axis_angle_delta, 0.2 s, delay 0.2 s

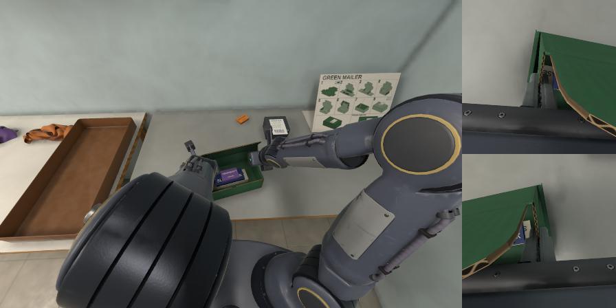R 459 -105 151, 50 14 -85, 19 -98 -5, 2. L 397 109 152, 49 14 -86, 36 -93 5, 2. Base. Head 0 52. Camera 47 -1 721, 61 0 -79, 0 -100 0

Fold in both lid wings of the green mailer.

right position: 0.3 -0.1 0.1; rotation: -0.51 0.70 0.50 0.9; gripper: 2.6
left position: 0.2 -0.1 -0.1; rotation: 0.03 0.19 0.98 0.6; gripper: 0.0
base: 0.0 0.0 0.0
head: 0.0 -0.1
